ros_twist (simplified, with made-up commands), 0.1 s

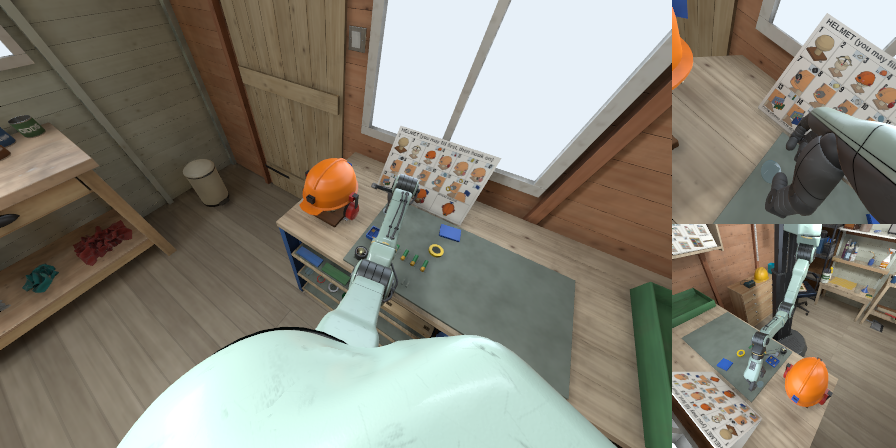R 500 -635 56, 9 5 -99, 47 -88 0, 26, tips 22 25 128, 22 88 130, 8 52 90, -13 49 80. Base. Head -36 52. Camera 91 -45 780, 50 -36 -78, -59 -81 0

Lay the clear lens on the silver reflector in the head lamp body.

twist: {linear: {x: 0.001, y: -0.003, z: -0.052}, angular: {x: 0.00, y: 0.00, z: 0.00}}
gripper: {position: 0.026}
thumb: {thumb_x: 0.000, thumb_y: 0.000, thumb_z: 0.000}
index: {index_x: 0.000, index_y: 0.000, index_z: 0.000}
middle: {middle_x: 0.000, middle_y: 0.000, middle_z: 0.000}
ring: {ring_x: 0.000, ring_y: 0.000, ring_z: 0.000}
cmd_vel: {linear: {x: 0.000, y: 0.000}, angular: {z: 0.00}}
head: {pan: 0.00, tilt: 0.00}
